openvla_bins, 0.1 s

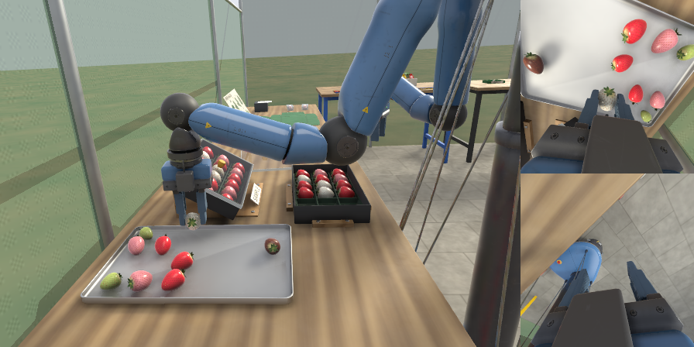R 448 -145 1325, 6 94 33, 55 -31 78, 71. L -143 94 743, 5 94 33, -100 6 -3, 32. Base. Camera 421, -5 -94 -34

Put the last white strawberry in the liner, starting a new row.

128 128 128 128 128 128 191 146 123 139 129 155 138 82 128 128 128
